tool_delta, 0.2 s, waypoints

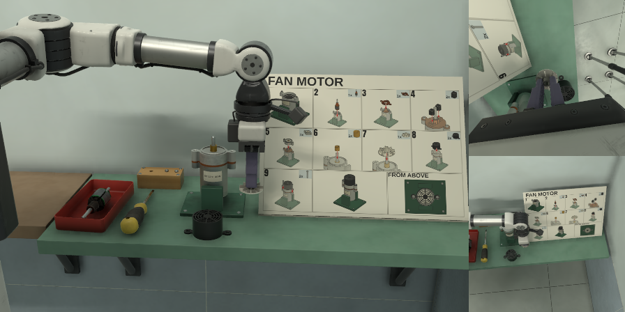R 34 372 897, 0 100 0, -6 0 -100, 13. Camera 472, 0 34 94, 100 0 0

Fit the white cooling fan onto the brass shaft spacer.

R469467415500499501497
